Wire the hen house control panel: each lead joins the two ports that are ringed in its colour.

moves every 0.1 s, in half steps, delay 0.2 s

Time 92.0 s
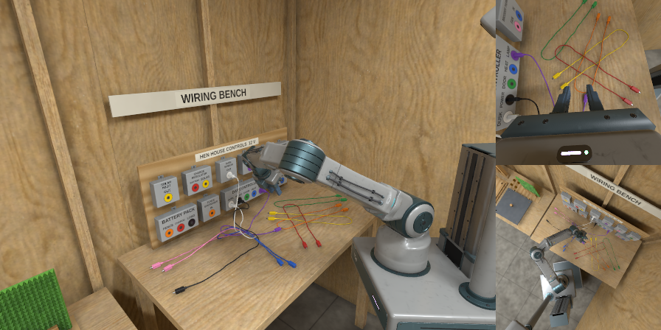C518 R523622521543582538566500425030e528554419

R501604489
R499598496500502500500
R500578500
R500558500
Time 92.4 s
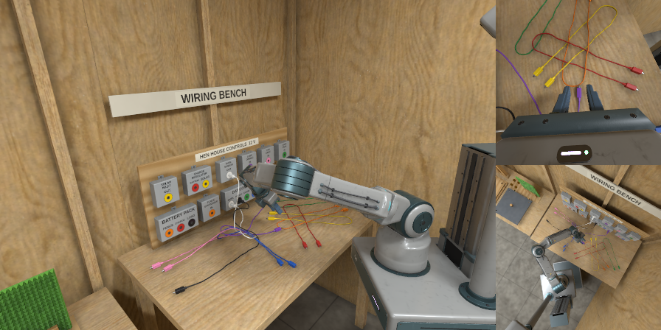C518 R523642517547582533558500418030e523564419

R500532502
R500514500
hold
hold
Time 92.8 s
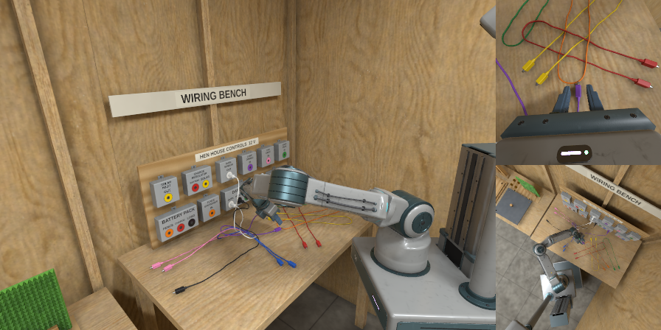C518 R523650517547582533558500418030e521568420

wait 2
R498504500
R498508500500498500500
R498512500
R500512500500496500500
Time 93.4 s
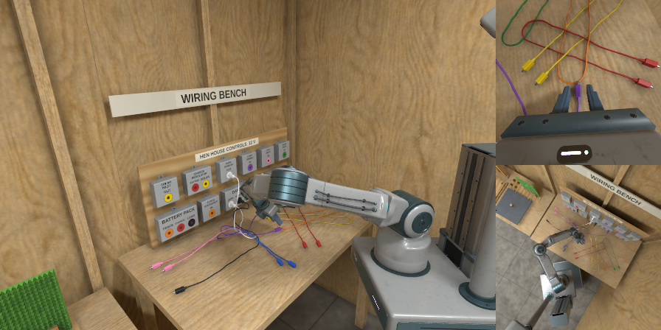C518 R523650517547582533558500418030e521568420

R500512500
R500512500e497510497
R500512500500498500500e496512499
R498512500500496500500e498508499
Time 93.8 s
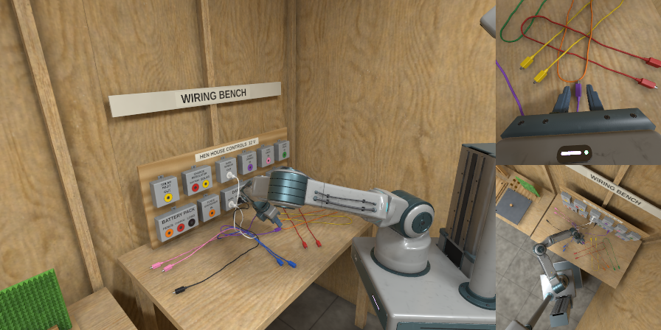C518 R523653517546582534560500420030e521569420

R500510500e499504502
R500510502500498500500e498506500
R500510502
R500512500
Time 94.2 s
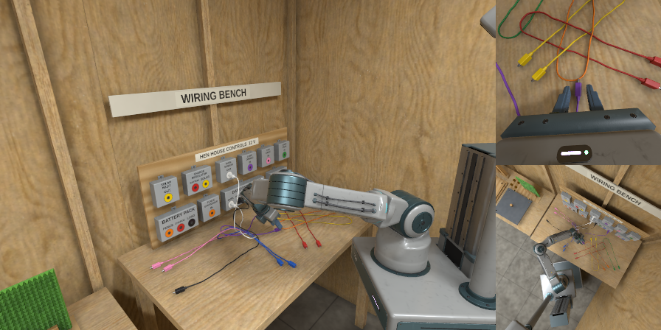C518 R523655517545582535561500421030e520571420

R500512500
R500512500
R498512500
R500512500
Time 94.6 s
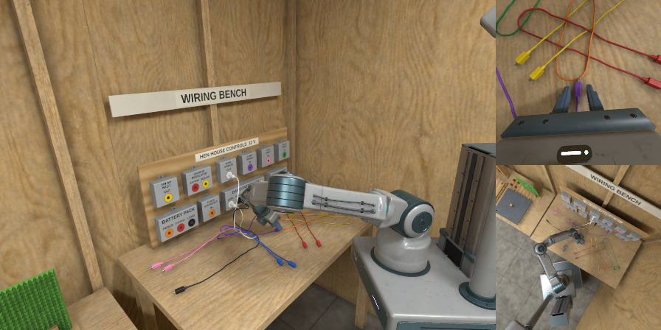C518 R523657518545582535561500421030e520573420

R500510500
R500506500
R500504500
R500506500
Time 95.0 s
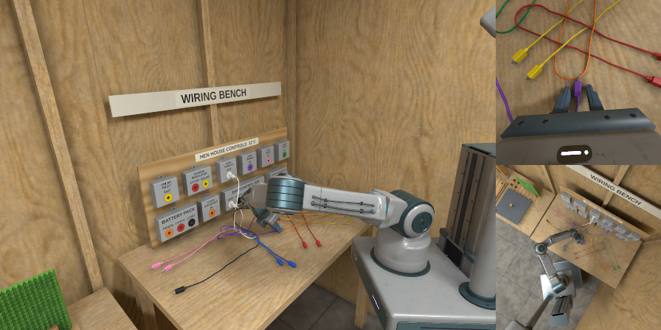C518 R523660518545582535561500421030e519574421

R500506500
R500506500
R500500500
hold
hold
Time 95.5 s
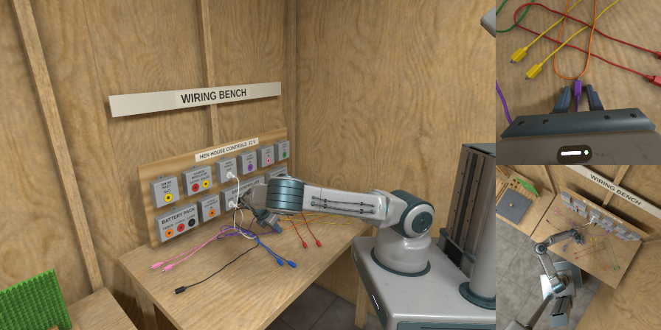C518 R523660517546582535561500421030e519574421

hold
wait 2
R500500500500500500469
hold
hold
